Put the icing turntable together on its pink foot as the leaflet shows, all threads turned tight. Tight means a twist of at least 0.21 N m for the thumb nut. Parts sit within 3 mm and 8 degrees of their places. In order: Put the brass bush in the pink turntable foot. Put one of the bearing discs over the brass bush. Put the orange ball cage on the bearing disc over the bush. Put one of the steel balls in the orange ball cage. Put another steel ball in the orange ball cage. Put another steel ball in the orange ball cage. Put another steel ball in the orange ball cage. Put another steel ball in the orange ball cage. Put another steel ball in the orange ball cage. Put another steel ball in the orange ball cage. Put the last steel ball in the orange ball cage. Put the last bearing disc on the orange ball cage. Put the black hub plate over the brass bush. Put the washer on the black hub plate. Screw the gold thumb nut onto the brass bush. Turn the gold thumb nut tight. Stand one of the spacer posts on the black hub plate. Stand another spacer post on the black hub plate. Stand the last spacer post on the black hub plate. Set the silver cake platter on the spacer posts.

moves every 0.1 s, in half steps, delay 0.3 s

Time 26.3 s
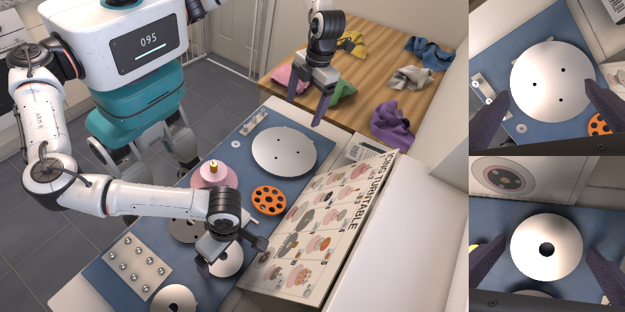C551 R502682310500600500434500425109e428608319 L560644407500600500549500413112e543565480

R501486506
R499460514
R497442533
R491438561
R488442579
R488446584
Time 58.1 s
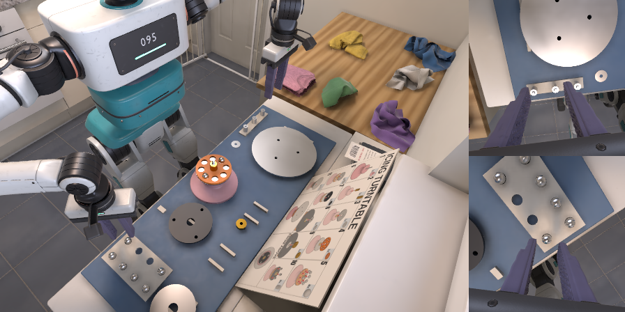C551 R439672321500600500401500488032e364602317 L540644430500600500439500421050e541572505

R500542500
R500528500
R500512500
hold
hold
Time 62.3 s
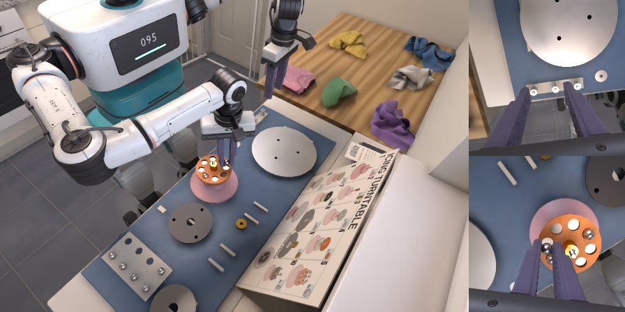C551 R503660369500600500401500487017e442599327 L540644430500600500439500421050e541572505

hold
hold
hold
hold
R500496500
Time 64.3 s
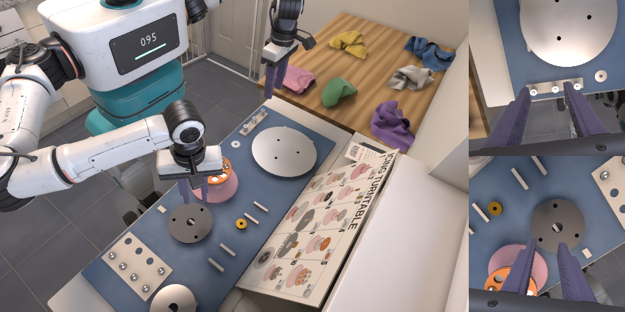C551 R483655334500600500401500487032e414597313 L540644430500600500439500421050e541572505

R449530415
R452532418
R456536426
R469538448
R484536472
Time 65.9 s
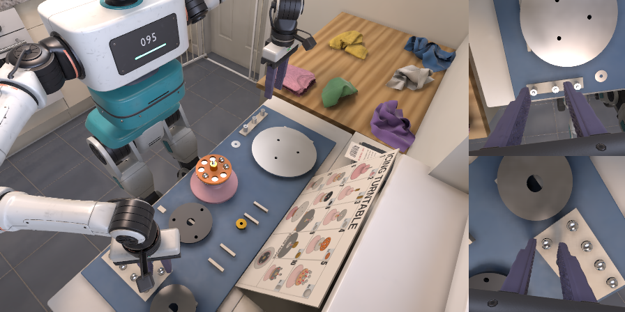C551 R464679301500600500401500487032e390607311 L540644430500600500439500421050e542572505

R500502500
R500500500500500500483
R500500500
hold
hold
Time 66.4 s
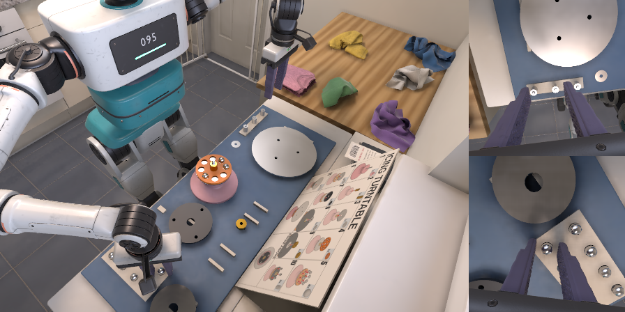C551 R464683301500600500401500487032e390608311 L540644430500600500439500421050e542572505

R500496500
R500472503
R502446507e500474497
R509430527
R517430551
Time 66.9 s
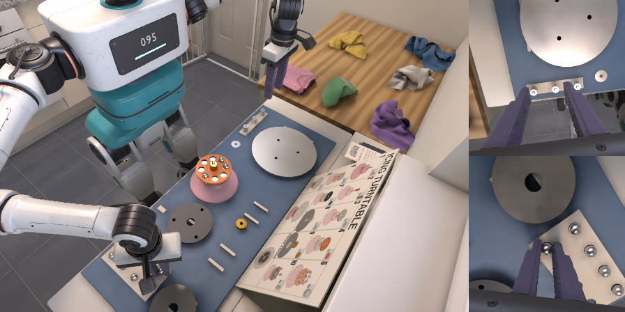C551 R464682301500600500401500487017e390608311 L540644430500600500439500421050e542572505

R524446571
R528464585
R531472592
R529474593
R531476592
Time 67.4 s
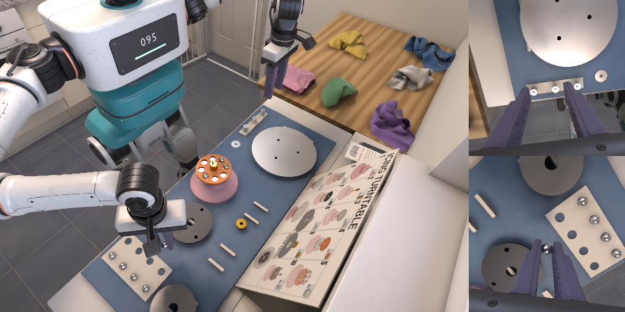C551 R468666314500600500401500487017e392602310 L540644430500600500439500421050e542572505

R531476592
R531476592
R531476592e564484512
R531476592e568480520
R529478590
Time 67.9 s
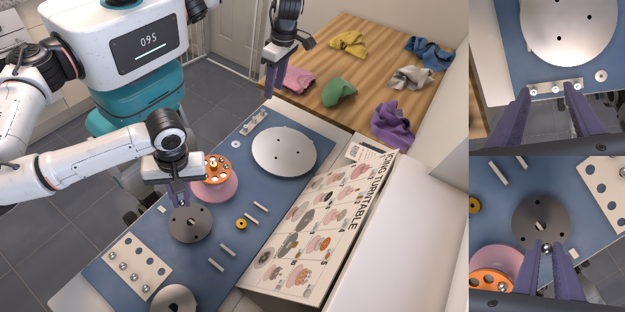C551 R476659339500600500401500488017e405600311 L540644430500600500439500421050e541572505

R526488581
R522500570
R516518545
R509532522
R502526507
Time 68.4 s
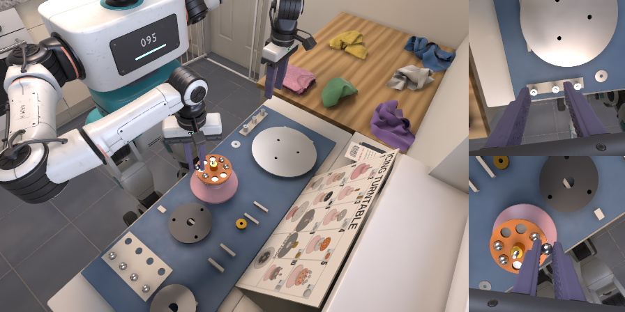C551 R484654363500600500401500488017e424596316 L540644430500600500439500421050e541572505

R499514502
hold
hold
R501500498
hold
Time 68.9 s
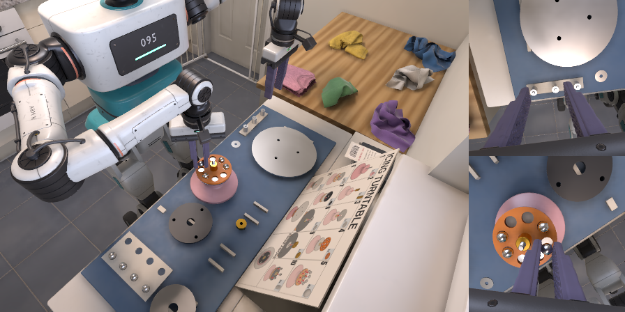C551 R485659367500600500401500487017e429599318 L540644430500600500439500421050e541572505

hold
hold
R500514500
R498526499
R498524499
R500512500500500500507
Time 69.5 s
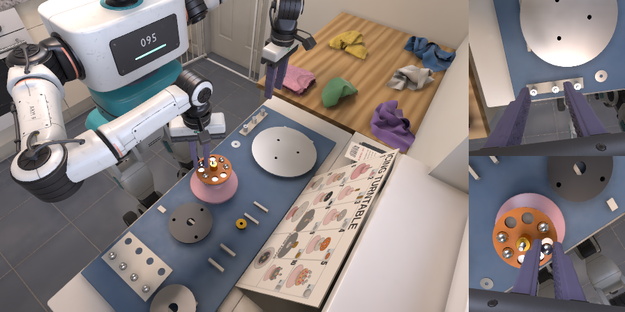C551 R486659367500600500401500488017e429599318 L540644430500600500439500421050e541572505

hold
hold
hold
R500496500
R497470498
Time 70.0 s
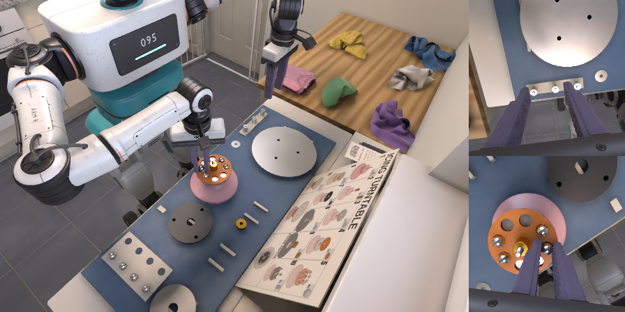C551 R485664367500600500401500488022e428601318 L540644430500600500439500421050e541572505

R493446492500502500508
R478446470500512500500
R460460447500520500500
R446488429500526500500
R441512419499530502500
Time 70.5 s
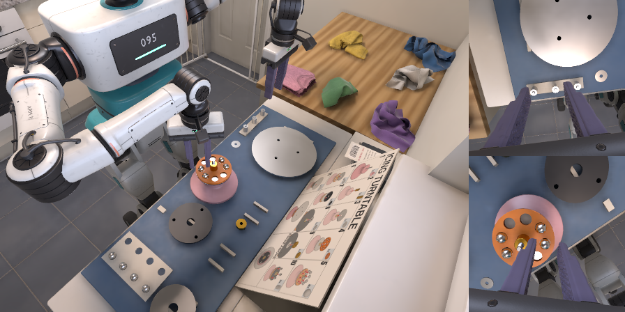C551 R484656366500600500401500489032e428598318 L540644430500600500439500421050e541572505

R439522418499530502500
R439524418500530500500
R439522418502530501500
R439522418500528503500e407504499
R441522417499528502500e415498505
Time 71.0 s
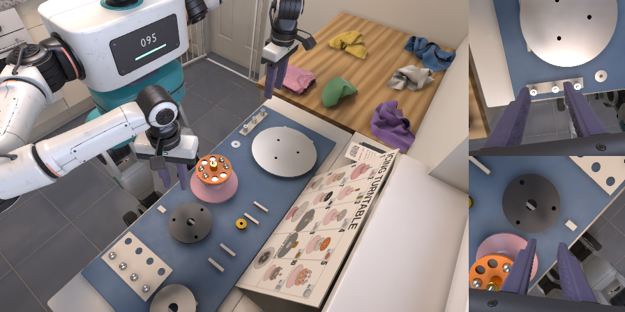C551 R469656345501600500401501515032e406598311 L540644430500600500439500421050e541572505

R439524418499530502500
R439522418499530502500
R442522418500530500500
R444524422498530499500
R448528430497528500500
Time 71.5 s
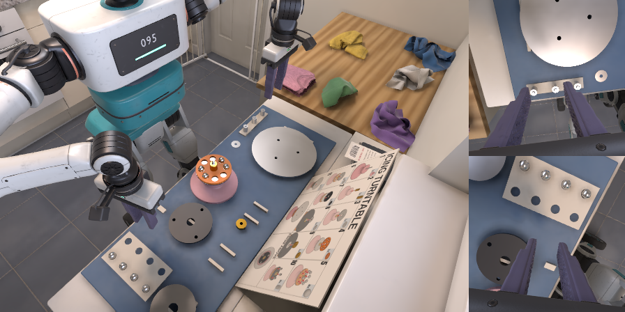C551 R453662323500600501409500542032e381600312 L540644430500600500439500421050e541572505

R464532452499518502500
R481534473
R493522490
hold
R500500500
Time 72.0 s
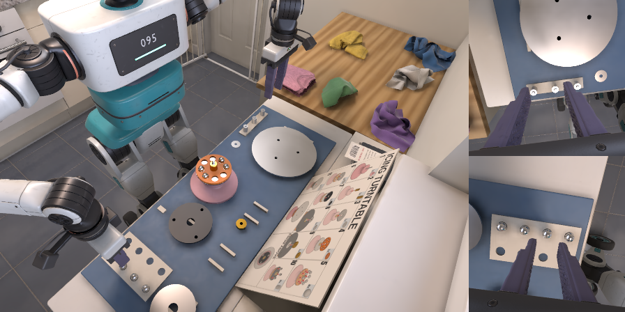C551 R440670305500600500421500561032e366601316 L540644430500600500439500421050e541572505

hold
R500504500500502500500
R500522500
R500542500
R500548500
R500542500
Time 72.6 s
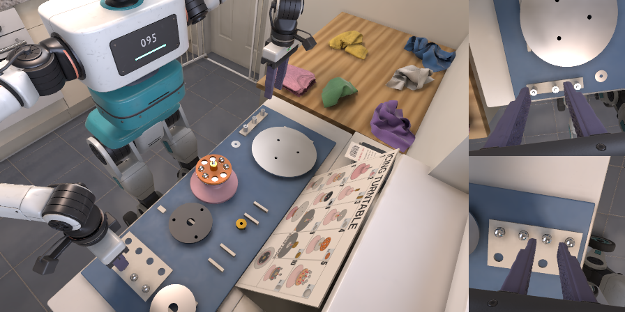C551 R439672304500600500421500561032e365602316 L540644430500600500439500421050e541572505

R502526501
R500512500
hold
hold
R500500500500500500483
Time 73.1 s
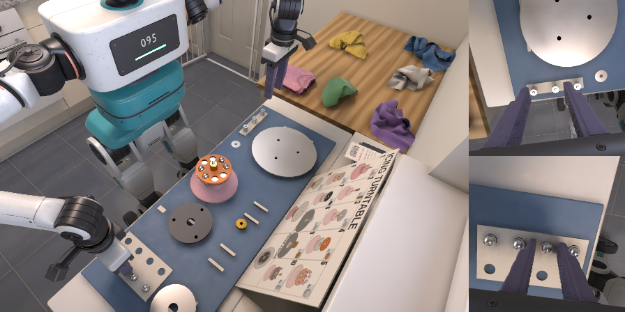C551 R439682304500600500421500562032e366605316 L540644430500600500439500421050e541572505

hold
hold
hold
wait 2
R502496501
R502472504
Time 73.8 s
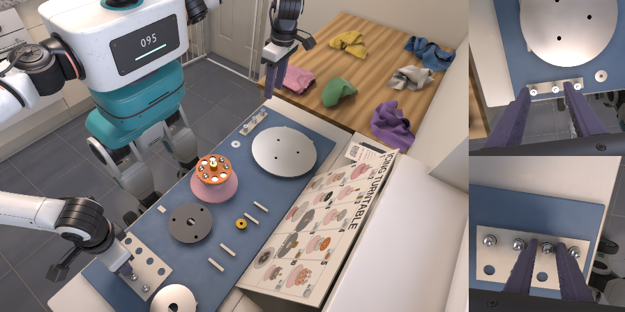C551 R439683304500600500421500562018e366605316 L540644430500600500439500421050e541572505

R505446509
R523440533e515484494
R541450559e533488487
R552462573e546490483
R555472580e556498483
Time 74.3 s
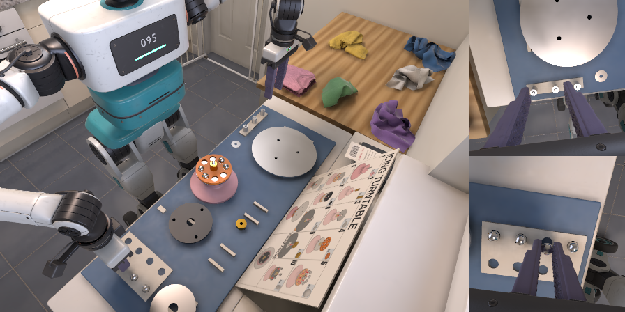C551 R440677305500600500421500562017e366603316 L540644430500600500439500421050e541572505

R555474580
R556476581
R556476581
R556476581
R556474581
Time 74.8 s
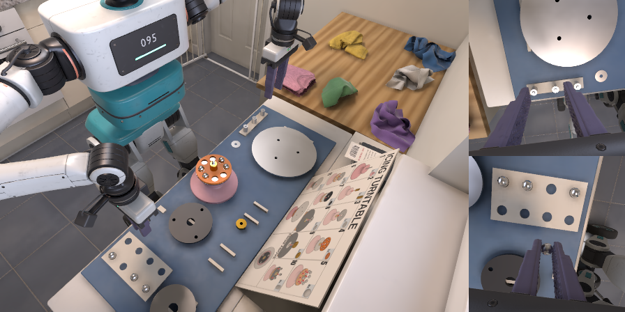C551 R453666324500600500421500562017e379602312 L540644430501600500439500421050e541572505

R555474580
R555476580e593482511
R556476581
R556474581
R555476580
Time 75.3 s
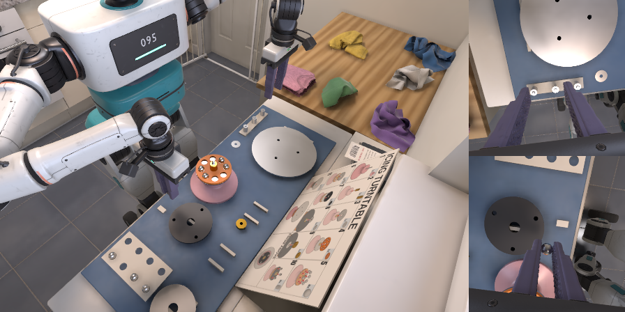C551 R468659347500600500421500562017e403600311 L540644430501600500439500421050e541572505

R551488572
R544500561
R528518539
R513532520
R504526505
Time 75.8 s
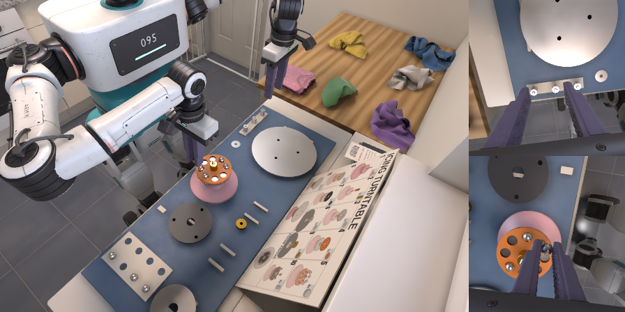C551 R483654368499600500421500562017e428596318 L540644430501600500439500421050e541572505

R502514501
hold
hold
hold
hold
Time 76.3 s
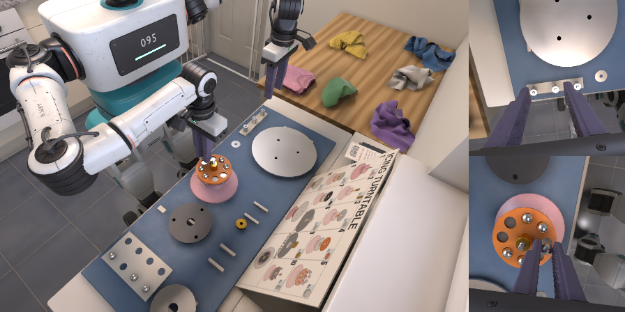C551 R487659374500600500421500562017e434599321 L540644430500600500439500421050e541572505

R500514500
R500526500
R498524499
R500512500500500500507
hold
R500500500
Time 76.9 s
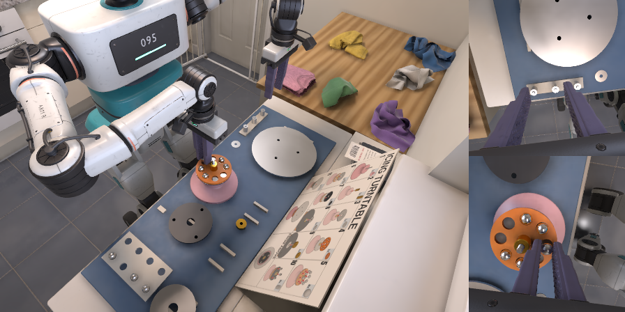C551 R487662374500600500421500562017e434600321 L540644430500600500439500421050e541572505

hold
hold
hold
R500494500
R500468500
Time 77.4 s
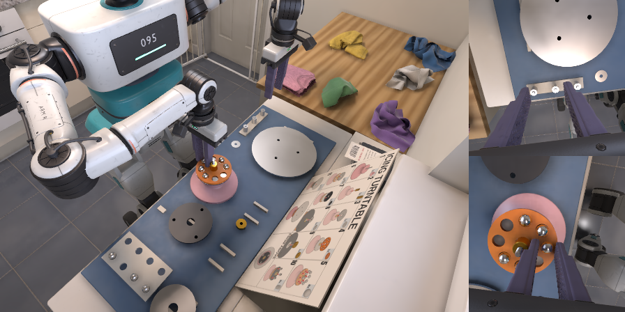C551 R487664374500600500421500562024e434601321 L540644430500600500439500421050e541572505

R498438499500500500508
R493420487
R484418468
R469454441
R456496419
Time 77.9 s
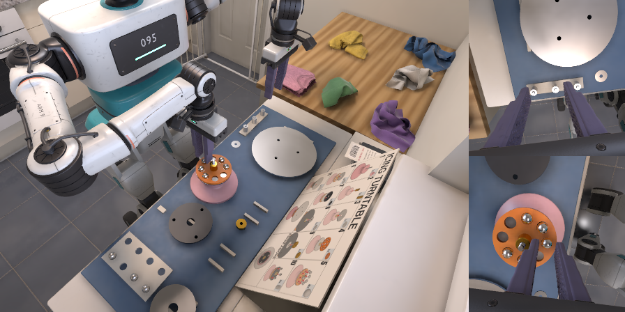C551 R487657373500600500421500562024e434598321 L540644430500600500439500421050e541572505

R452522408
R452528408
R451530409
R452530408
R452530408e412508490
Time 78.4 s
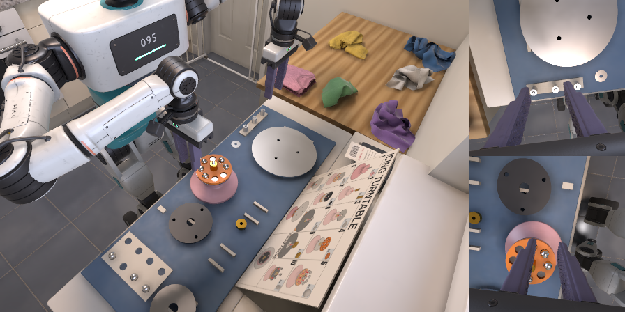C551 R478648356500600501421500562032e418595314 L540644430500600500439500421050e541572505

R452530408
R452530408
R452530408
R452528408
R451530409
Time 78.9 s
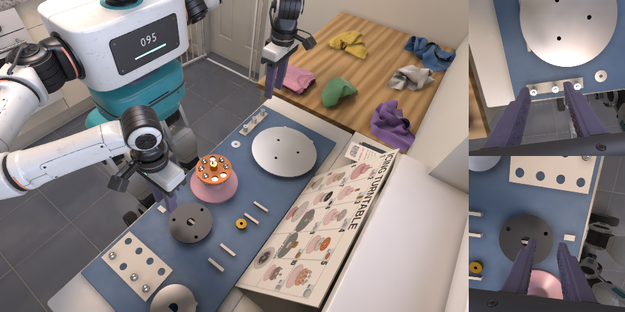C551 R465656331500600501421500562032e394599310 L540644430500600500439500421050e541572505

R454532412
R458534420
R471536442
R483536467
R494524485
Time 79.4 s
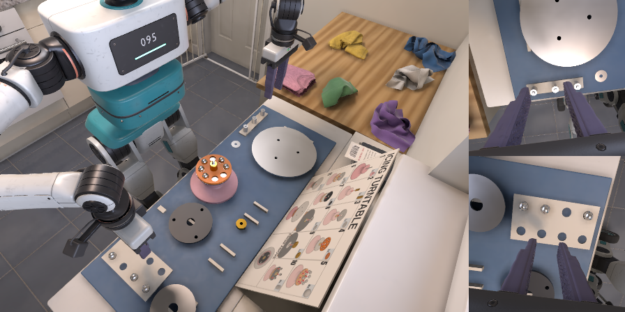C551 R452665306500600501421499562032e377602312 L540644430500600500439500421050e541572505

hold
hold
hold
R500522500
R500544500
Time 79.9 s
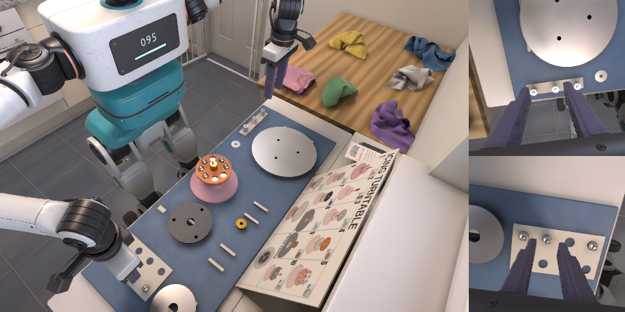C551 R448672298500600500421500562032e374603313 L540644430500600500439500421050e541572505

R499550502
R502542501
R502526501
R500512500
R500504500
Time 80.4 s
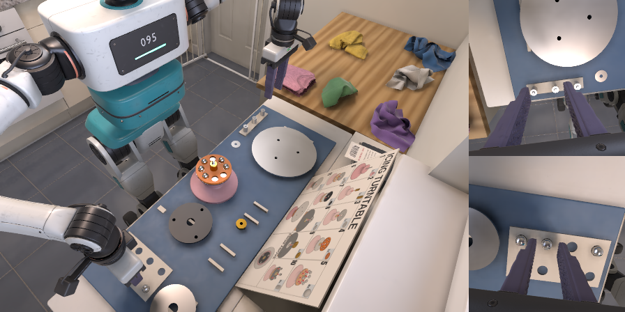C551 R447679298500600500421500562032e375606313 L540644430500600500439500421050e541572505

hold
R500500500500500500483
hold
hold
hold
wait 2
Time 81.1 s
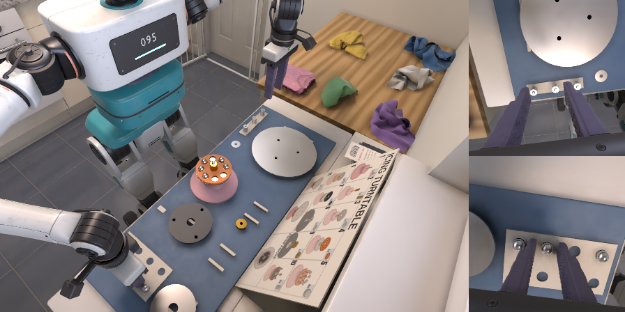C551 R448683298500600500421500562032e375607313 L540644430500600500439500421050e541572505

R500494500
R500466500
R504438505e496476499
R522430527
R544438551
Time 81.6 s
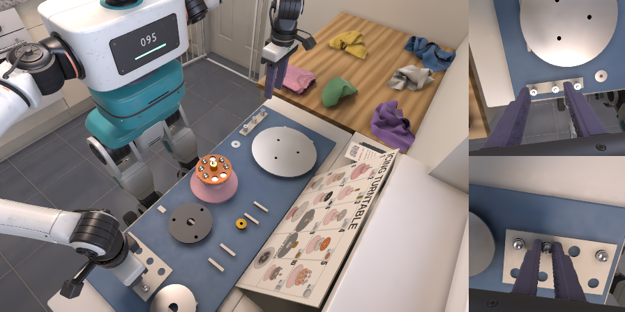C551 R448682298500600500421500562017e375607313 L540644430500600500439500421050e541572505

R559458571
R568474580
R569482584
R569480584e575494494
R569480584e580488498
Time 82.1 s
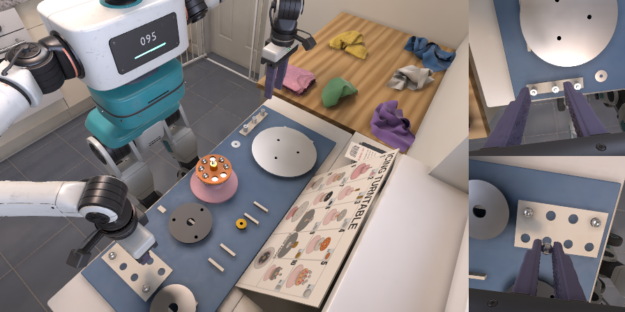C551 R456667308500600500421500562017e381602312 L540644430500600500439500421050e542571505

R569482584e589496505
R569482584e590498511
R571482585e591490517
R569484584
R569482584
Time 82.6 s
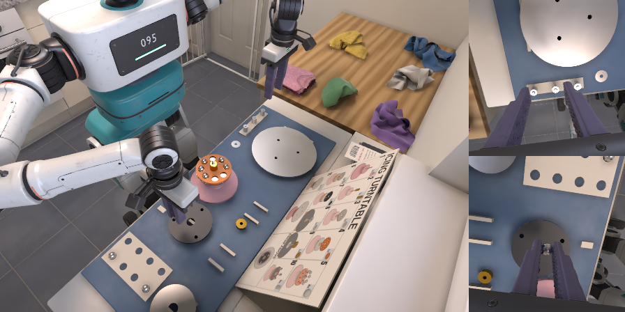C551 R475662331499600500421500562017e403602311 L540644430500600500439500421050e541572505

R568482582
R564486577
R549502558
R530516536
R513518515
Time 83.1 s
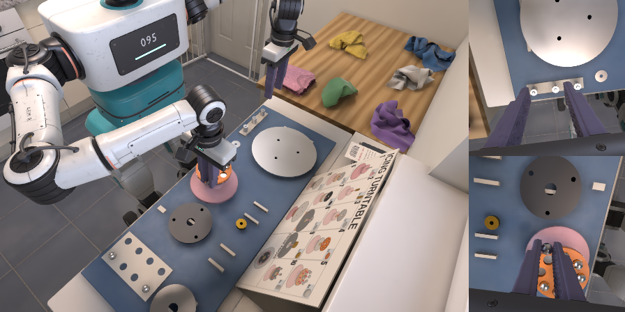C551 R494657354499600500421499562017e429599318 L540644430501600500439500421050e541572505

R505510504
hold
R500502500
hold
hold
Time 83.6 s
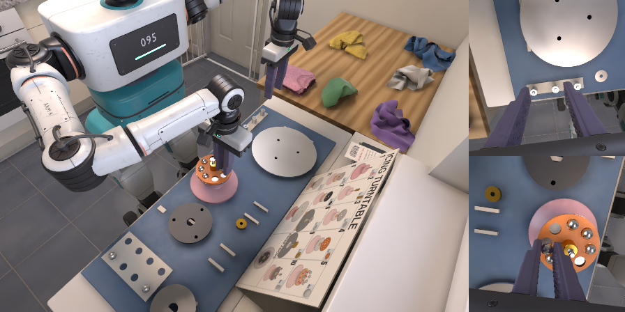C551 R501659363499600500421500562017e438600324 L540644430500600500439500421050e541572505

hold
hold
R498500499
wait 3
R500514500
R500528500
R500524500
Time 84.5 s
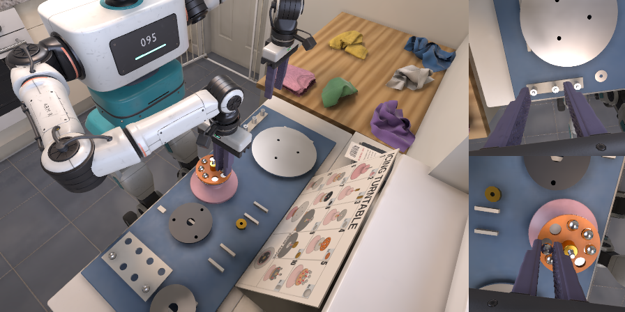C551 R501659363500600500421500562017e438600324 L540644430500600500439500421050e541572505

R500510500498500499507
hold
hold
hold
R500494500
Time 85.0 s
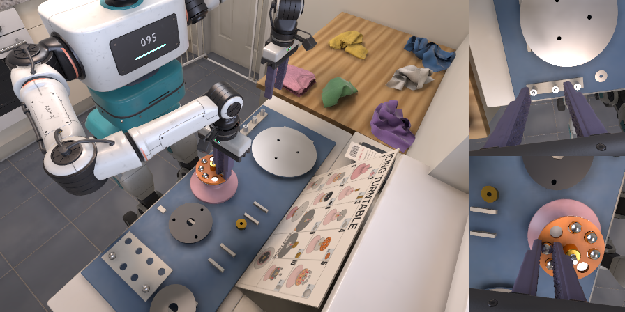C551 R501664362500600500421500562017e437602324 L540644430500600500439500421050e541572505

R500468500
R497438498500500500508
R487418490500502500500
R469416481502506501500e475448486
R445452460502516501500e440452469
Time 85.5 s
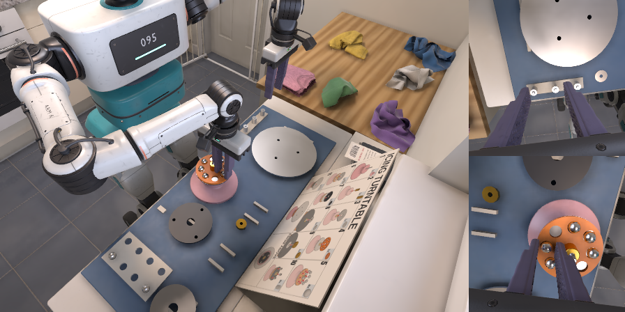C551 R501661362500600499421500562024e437601324 L540644430500600500439500421050e541572505

R424496444500526500500
R415522437500530500500
R415528437502528501500
R415530437500528503500
R415530437500528503500
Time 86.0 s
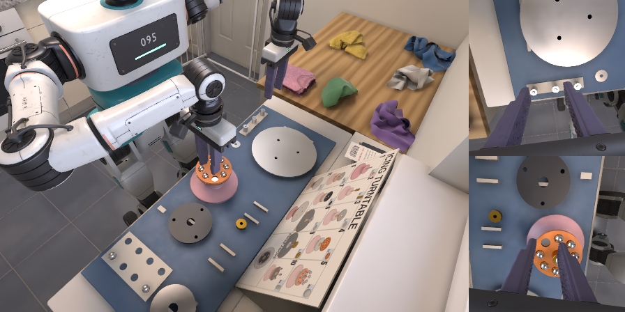C551 R490647354501600500429501571032e425591317 L540644430500600500439500421050e541572505

R413532439500526503500
R413530439499526502500
R416530438499528502500
R416530438500528500500
R415530437500526500500
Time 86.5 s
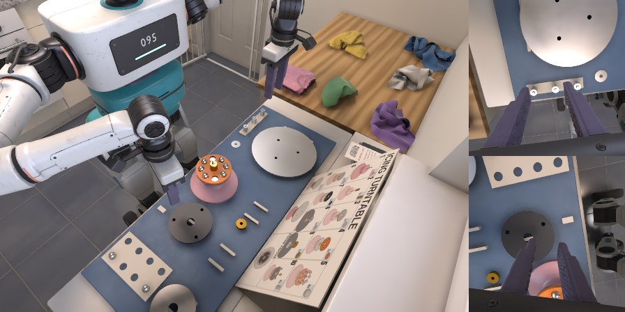C551 R467655337500600500450500587032e397596310 L540644430500600500439500421050e541572505

R415530437499526502500
R418532439500528503500
R424534444500526500500
R446536461500518500500
R469536478499508502500
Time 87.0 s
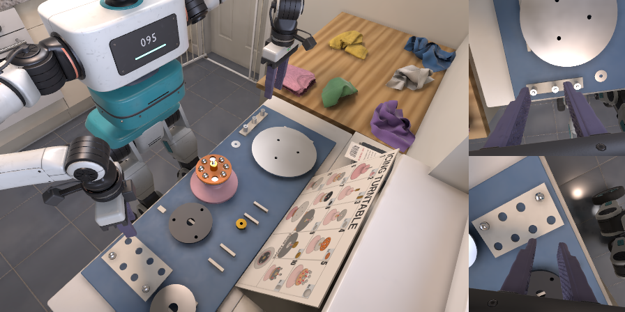C551 R443663320501600500474500596032e368600315 L540644430500600500439500421050e541572505

R487524490
hold
hold
hold
R503522500
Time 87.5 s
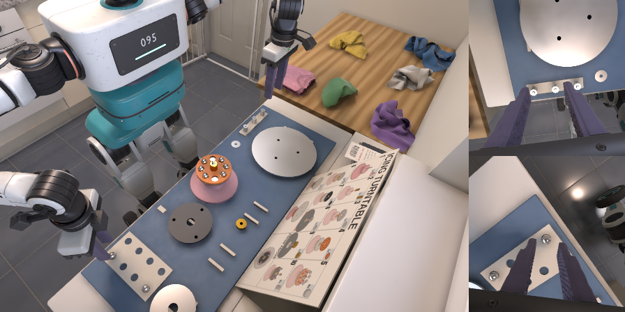C551 R431672311500600500487500599032e356600320 L540644430500600500439500421050e541572505

R503544500
R500550500500502500500
R500540500
R500526500
R500512500
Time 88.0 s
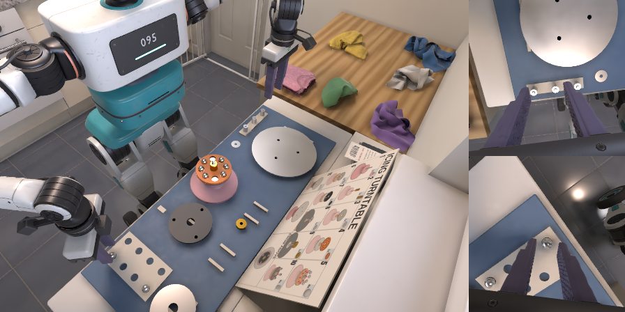C551 R431678311500600500487500599032e357601320 L540644430500600500439500421050e541572505

hold
hold
R500500500500500500483
hold
hold
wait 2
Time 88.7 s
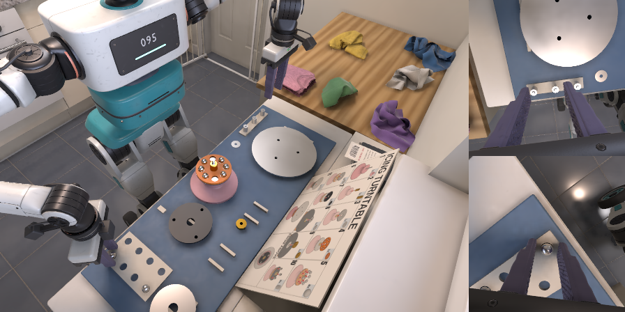C551 R431683311500600500488500599032e357602320 L540644430500600500439500421050e541572505

hold
R500494500
R500468500
R505438504
R523426525
R543432548
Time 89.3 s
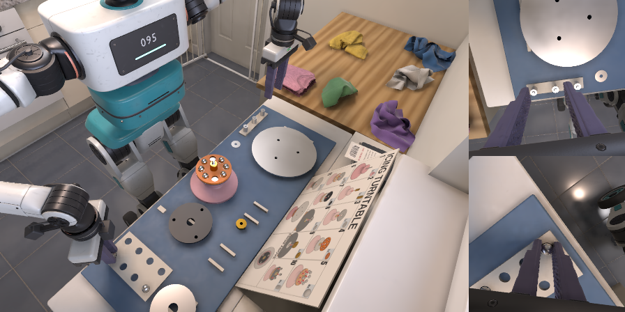C551 R431682311500600500488500599017e357602320 L540644430500600500439500421050e541572505

R561448565e560492471
R570464574e576490467
R573470576
R574472577
R573472579
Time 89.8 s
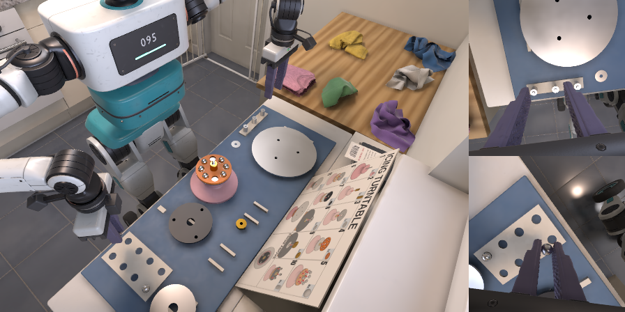C551 R439666320500600500488500599017e364600316 L540644430500600500439500421050e541572505

R573472579
R574470577
R574470577
R573472579
R573472579e609478526
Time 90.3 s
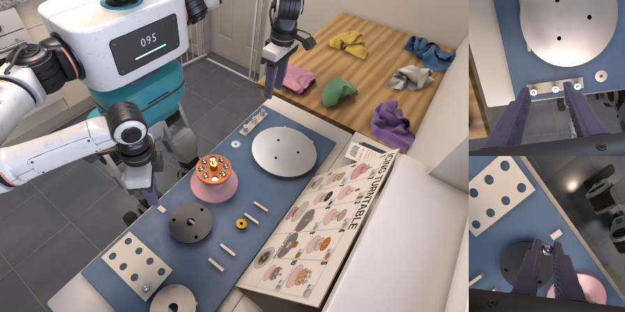C551 R459658341500600499488501599017e392598310 L540644430501600500439500421050e541572505

R574470577e603470534
R573472576e600478541
R568480572e587482544
R561494565e574488544
R540522543e545510527
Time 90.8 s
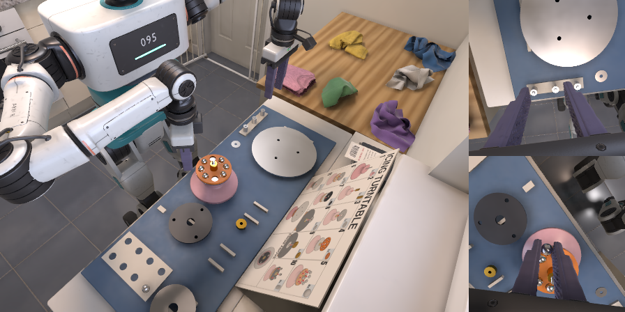C551 R480649362499600499488500599017e423593316 L540644430501600500439500421050e541572505

R521544521
R507554508
R502550501
R500532500
R498514499
